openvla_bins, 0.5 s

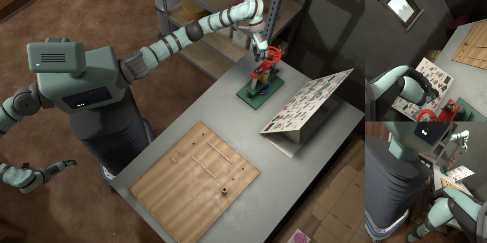R -531 208 1387, -2 20 98, 85 -51 12, 81, tips 13 -10 103, 18 89 104, 3 90 105. L 318 -277 1309, 5 45 89, -52 -75 41, 13, tips 13 -25 104, 17 -51 105, 3 -51 105. Base. Camera 1447, -6 -45 -89

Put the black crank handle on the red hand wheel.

128 128 128 128 128 128 255 128 128 128 128 128 128 128 128 128 162 105 156 125 103 80 0 128 128 128 128 128 128 128 128 128 128 128 128
